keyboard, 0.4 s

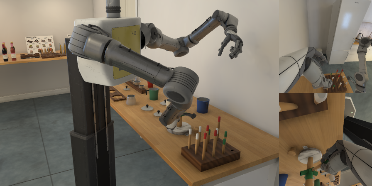R 193 603 1292, 27 20 94, -46 88 -6, 2, tips 17 40 134, 26 57 135, 7 60 136, -11 44 62. L 440 241 1297, -53 77 -36, -56 0 83, 56, tips 13 -15 134, 25 -87 135, 7 -87 136, -11 -44 71. Base. Camera 731, 0 33 95, 100 1 0

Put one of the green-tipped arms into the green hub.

R> d9 f4 w18 q1 x2
